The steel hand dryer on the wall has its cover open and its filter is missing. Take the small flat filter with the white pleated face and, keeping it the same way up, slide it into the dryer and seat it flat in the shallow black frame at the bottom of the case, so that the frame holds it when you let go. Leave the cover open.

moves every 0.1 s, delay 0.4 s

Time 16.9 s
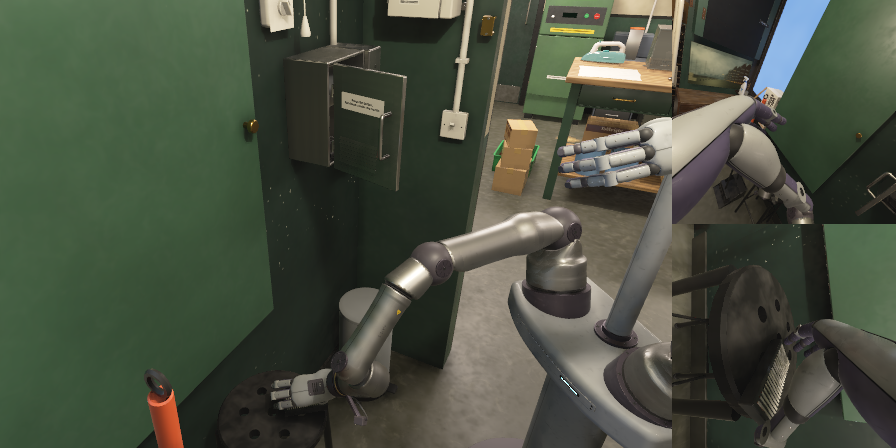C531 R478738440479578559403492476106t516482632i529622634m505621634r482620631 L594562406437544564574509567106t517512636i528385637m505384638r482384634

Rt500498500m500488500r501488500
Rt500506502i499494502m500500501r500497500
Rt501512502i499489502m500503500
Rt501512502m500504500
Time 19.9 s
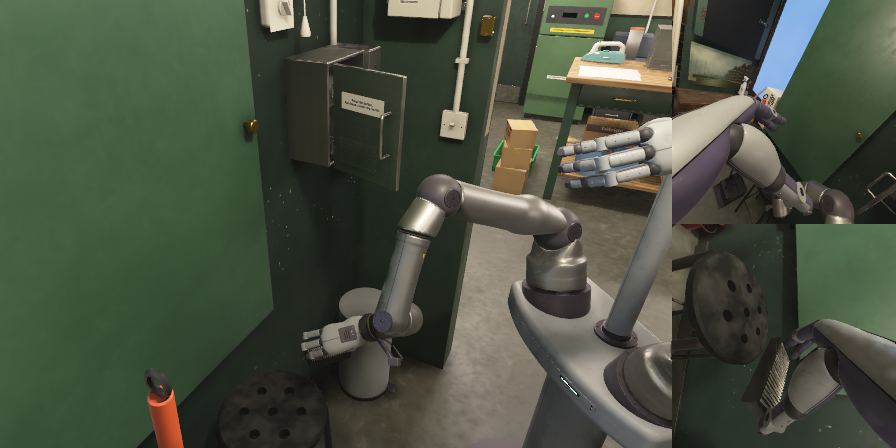C531 R496711462464574557410489457103t515491636i528614637m506606638r484603634 L594562406437544564574509567106t517512636i528385637m505384638r482384634

R514495541497483497500
R514494541498484498500
R515493540498485500500
R516491539498486501500
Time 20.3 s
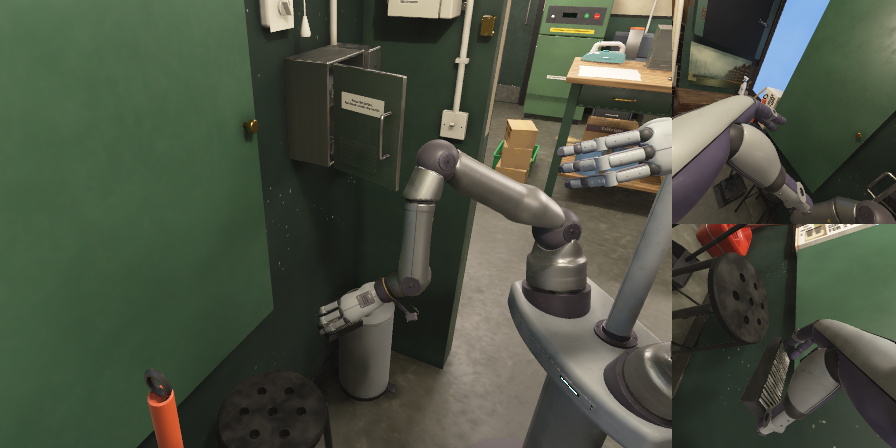C531 R503707481452576544424489436103t516491636i528614637m506606638r484603634 L594562406437544564574509567106t517512636i528385637m505384638r482384634

R516488540498487502500
R517485540498488503500
R518481541497490503500
R520476539497491504500
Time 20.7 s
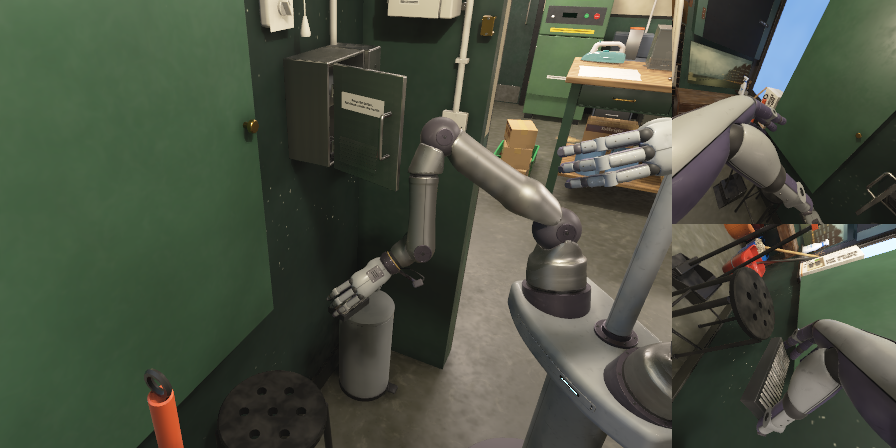C531 R510704498444577530440488421103t516491636i528614637m505606638r483603634 L594562406437544564574509567106t517512636i528385637m505384638r482384634

R520472537498493505500
R521469535498494504500
R522465533498494503500
R522462530498495502500
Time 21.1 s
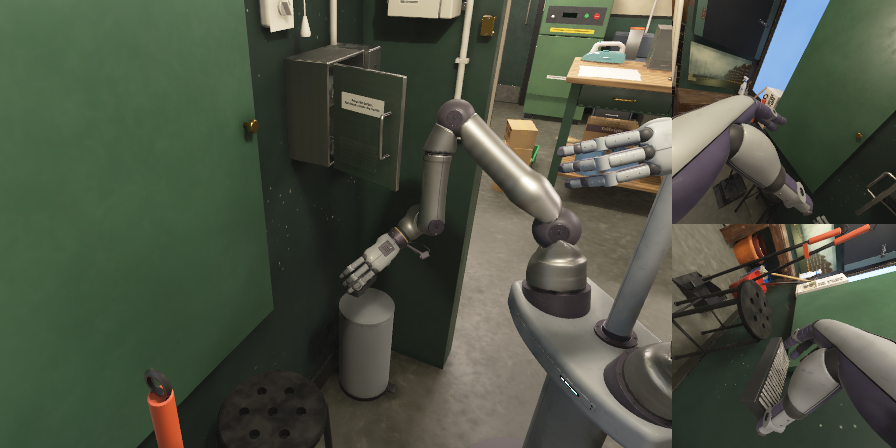C531 R517696515437575519454483413103t516491636i528614637m505606638r483603634 L594562406437544564574509567106t517512636i528385637m505384638r482384634

R521459528499496501500
R518455525500497500500
R514452522502497499500
R506450518503498499500
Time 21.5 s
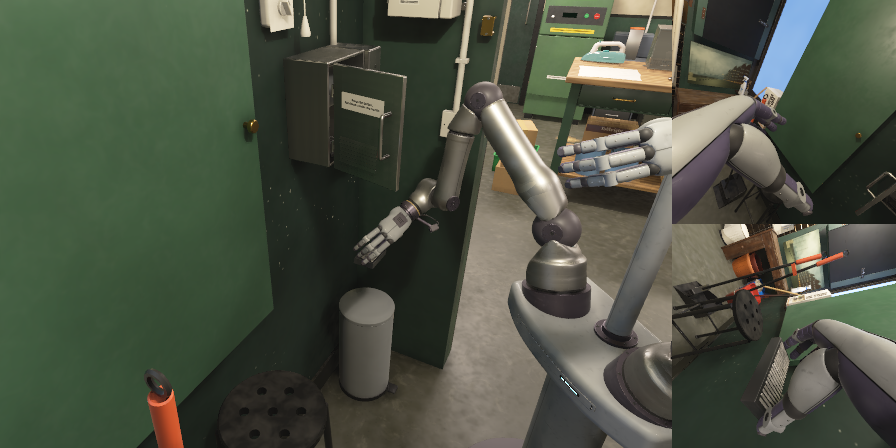C531 R527681529432573511463480409103t516491636i528614637m505606638r484603634 L594562406437544564574509567106t517512636i528385637m506384638r482384634

R500448516504499499500
R495447513505501499500
R491447511505502500500
R488448508505503501500
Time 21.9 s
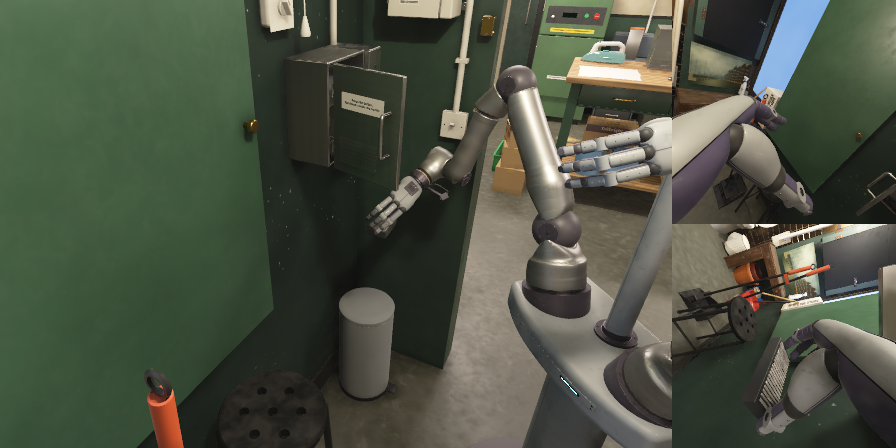C531 R534661539433573511466483407103t516491636i528614637m506606638r484603634 L594562406437544564574509567106t517512636i528385637m505384638r482384634

R487449507504503502500
R485449506503503503500
R482449506503504504500
R478452507503504505500
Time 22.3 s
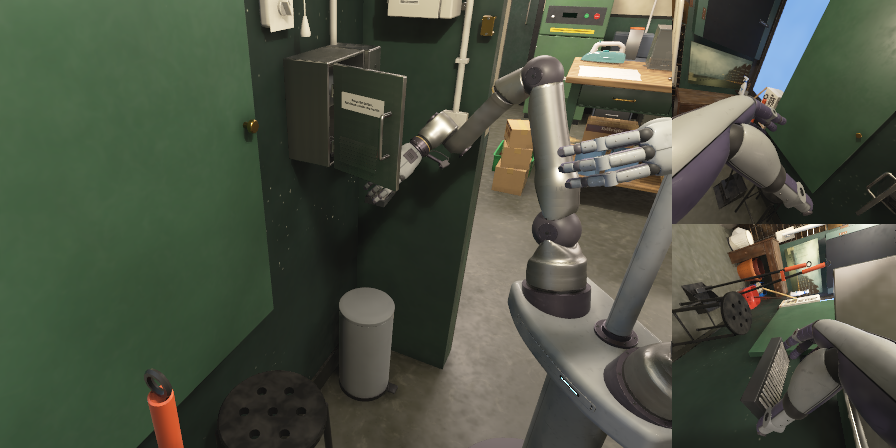C531 R531638544434573519463491407103t516491636i528614637m505606638r484603634 L594562406437544564574509567106t517512636i528385637m505384638r482384634

R474457511502503505500
R467468515501503504500
R463480517501502503500
R464491517
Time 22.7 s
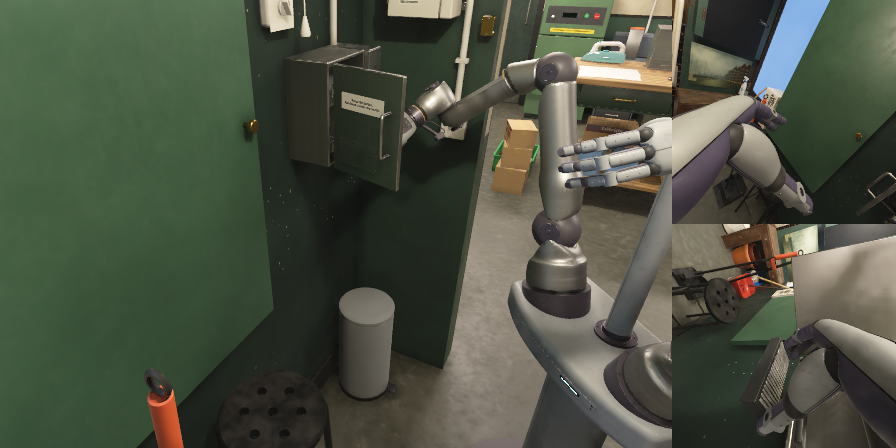C531 R523616547432569526459493409103t516491636i528614637m505606638r483603634 L594562406437544564574509567106t517512636i528385637m506384638r482384634

R469498515
R476502512
R484502508
R492501504
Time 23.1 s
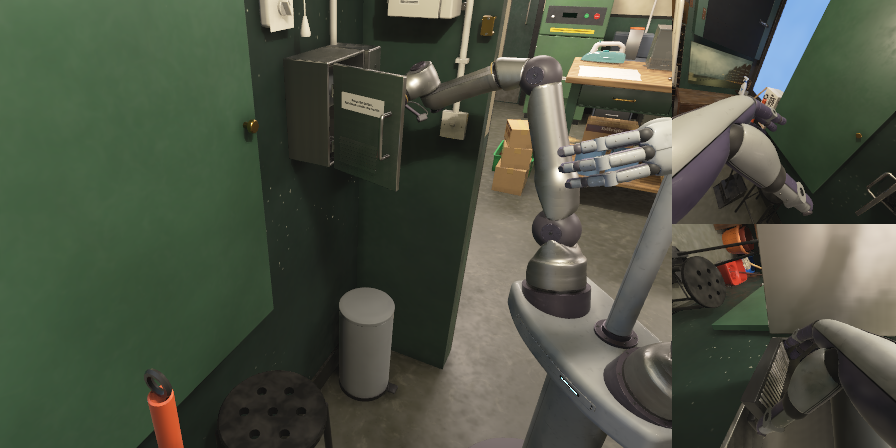C531 R509606554431566529456493410103t516491636i528614637m506606638r484603634 L594562406437544564574509567106t517512636i528385637m506384638r482384634

hold
R500499500500501501500
R500499500
hold
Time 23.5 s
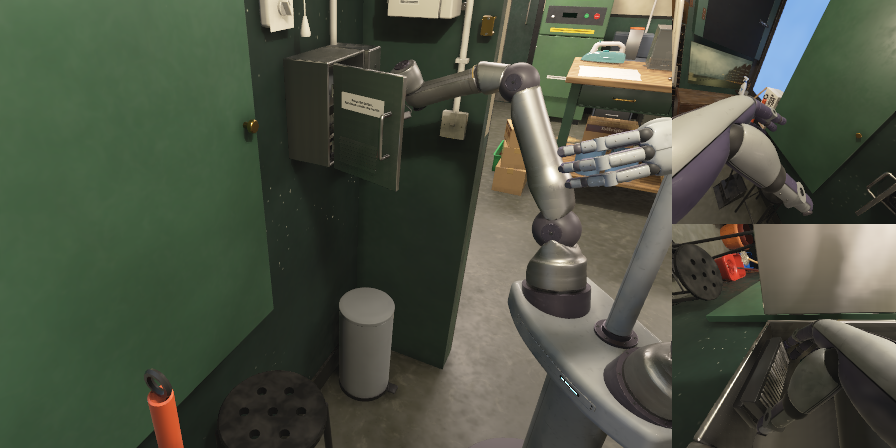C531 R501607558430566529456493410103t516491636i528614637m505606638r484603634 L594562406437544564574509567106t517512636i528385637m506384638r482384634

hold
R498500500
R496499501501499500500
R495499501
R495498502
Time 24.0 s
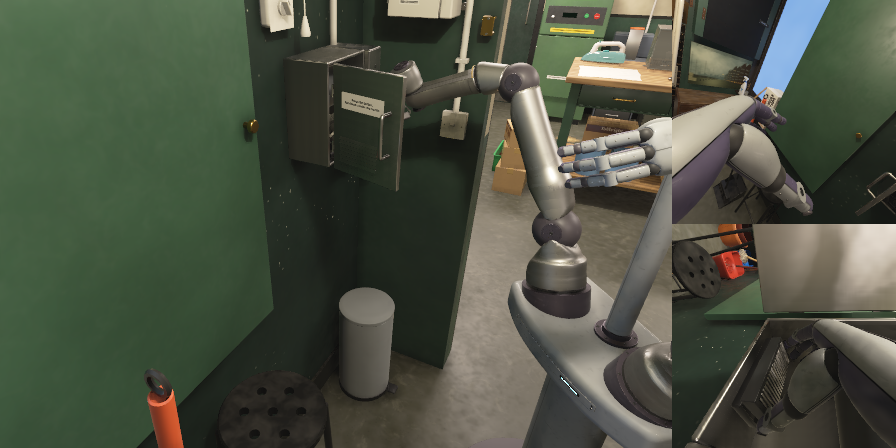C531 R501607558430565529456493411103t516491636i528614637m505606638r484603634 L594562406437544564574509567106t517512636i528385637m506384638r482384634

R495499501
R495500501
R496501501501500500500
R497502502
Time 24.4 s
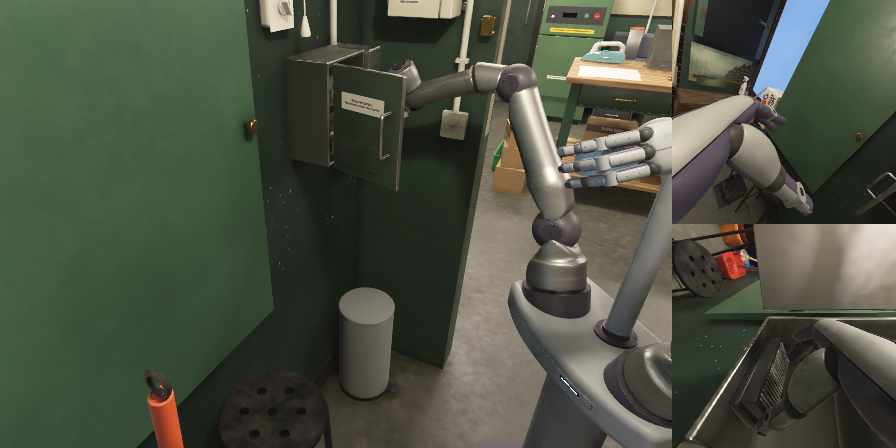C531 R499606558430565529457493410103t516491636i528614637m505606638r484603634 L594562406437544564574509567106t517512636i528385637m506384638r482384634

R498503501
R499505500
R500505500
R501505500
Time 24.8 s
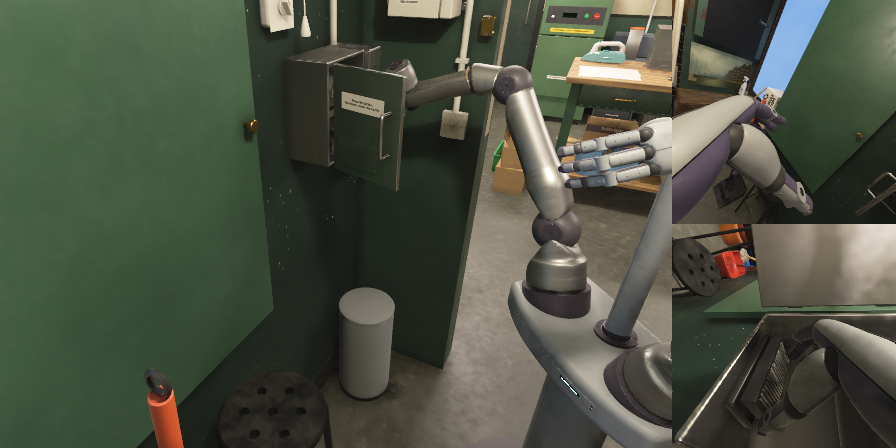C531 R497606559430565530456494410103t516491636i528614637m506606638r484603634 L594562406437544564574509567106t517512636i528385637m505384638r482384634

R501505500
R500504500
R500503500
R500502500
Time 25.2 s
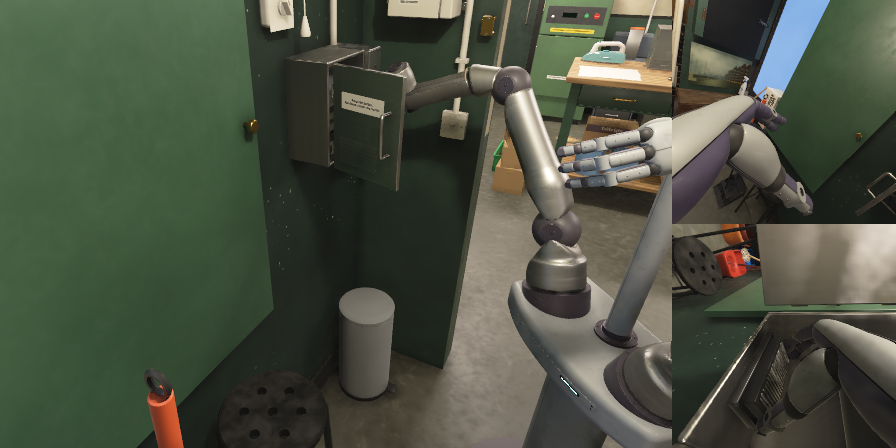C531 R497608559430565530457494410103t516491636i528614637m505606638r483603634 L594562406437544564574509567106t517512636i528385637m505384638r482384634

hold
hold
hold
R500502500
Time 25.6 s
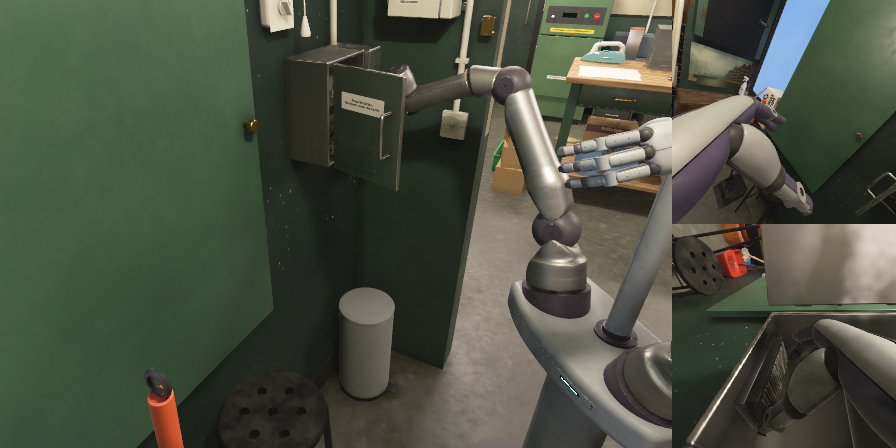C531 R497610559430565530456494410103t516491636i528614637m505606638r484603634 L594562406437544564574509567106t517512636i528385637m506384638r482384634

hold
R500502500
hold
hold
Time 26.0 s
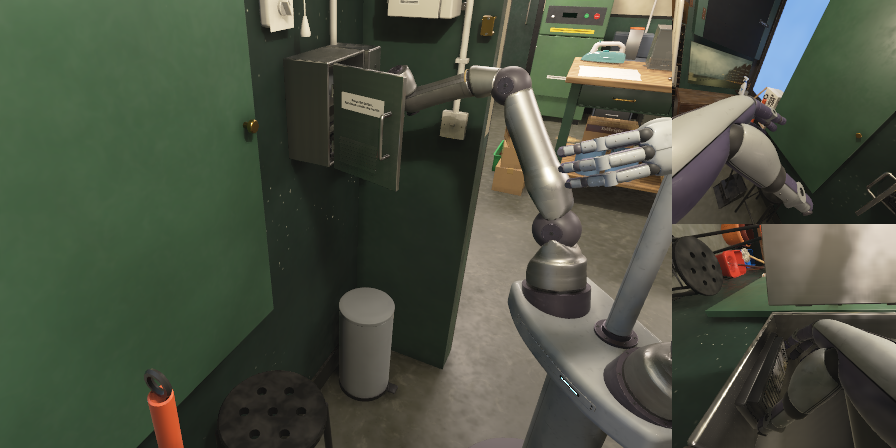C531 R497610559430565529457494410103t516491636i528614637m505606638r484603634 L594562406437544564574509567106t517512636i528385637m506384638r482384634

hold
R501502500t500504501i500495501
Rt501500500i500501500
Rt500499500m500501500r500501500
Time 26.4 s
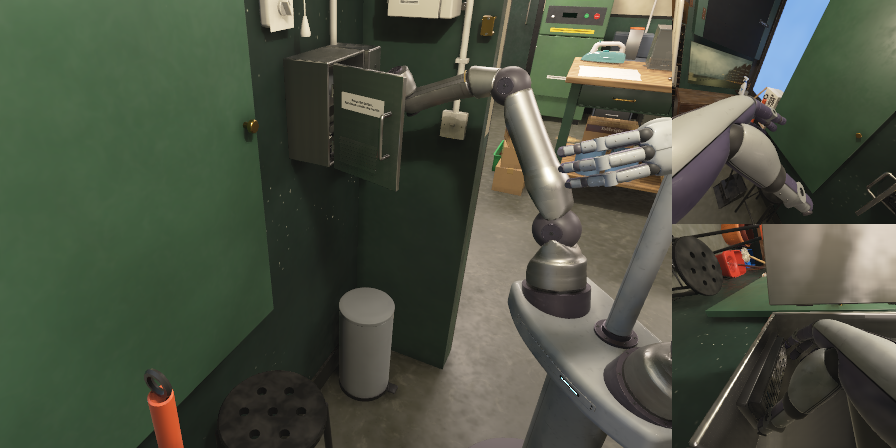C531 R497610559430565529457493410103t516491636i528614637m506606638r484603634 L594562406437544564574509567106t517512636i528385637m506384638r482384634

R500500500t501498500i500501499m500502500r500502500
Rt501498500i500501499m500503500r500503500
R501498499t501498499i500502498m500504500r500504500
R506493497t501492496i501510493m500513497r499513499
R513488493t500492497i501509495m500513497r499516497
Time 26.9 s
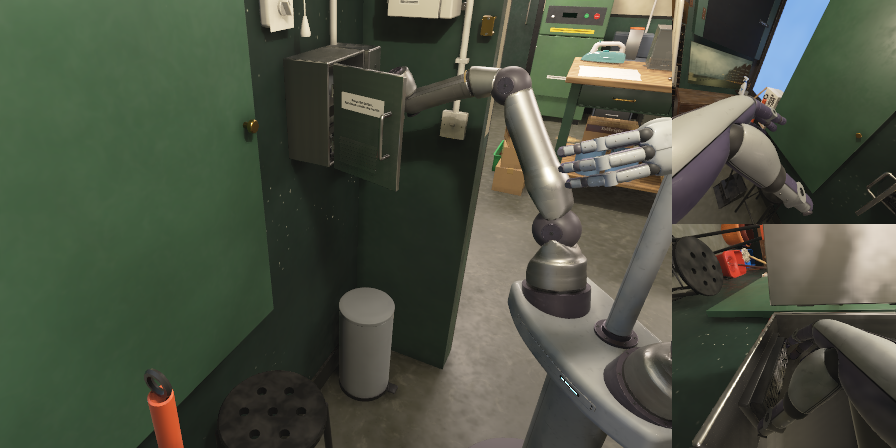C531 R497611559430565529456494410106t515489636i529617636m505607638r483604634 L594562406437544564574509567106t517512636i528385637m506384638r482384634

R525487487i501505497m500509497
R535489482t500498499i500500501
R541490479i500497502r500501499
R543493477i500496503
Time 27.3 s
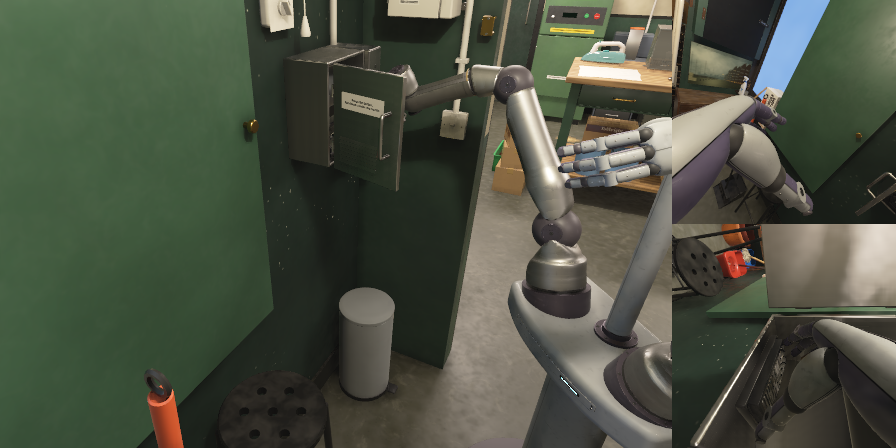C531 R500608557430565530456494410106t516481633i530625630m505619636r482617633 L594562406437544564574509567106t517512636i528385637m506384638r482384634

R545494476t500501500i500496503
R545494477t500502500
R541494479
R534495483
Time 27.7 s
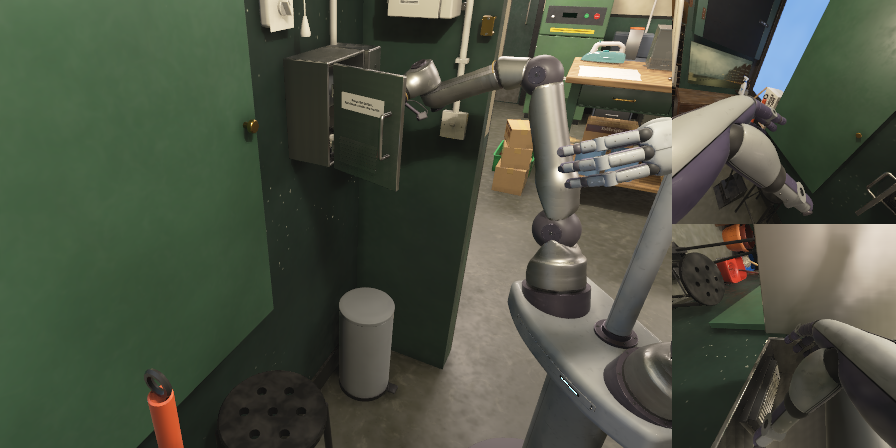C531 R517604549429564530456494410106t516480632i529623632m505622634r482622631 L594562406437544564574509567106t517512636i528385637m505384638r482384634

R520498490
hold
hold
hold
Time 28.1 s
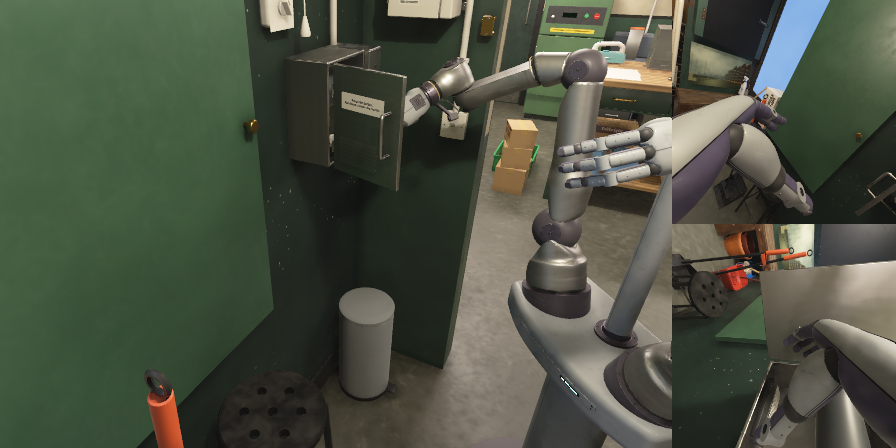C531 R534602540429564530456494410106t516482632i529621634m506622634r482622631 L594562406437544564574509567106t517512636i528385637m505384638r482384634

hold
hold
hold
hold
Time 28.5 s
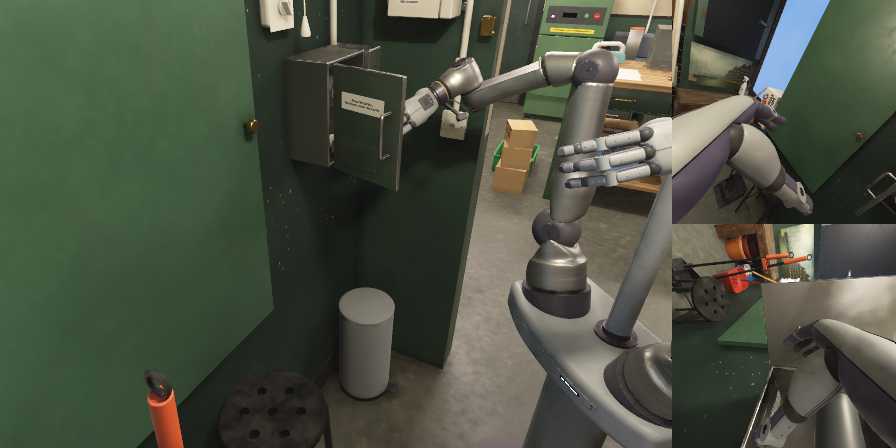C531 R536602539430565530457494410106t516482632i529621634m505622634r482622631 L594562406437544564574509567106t517512636i528385637m505384638r482384634

hold
hold
hold
hold
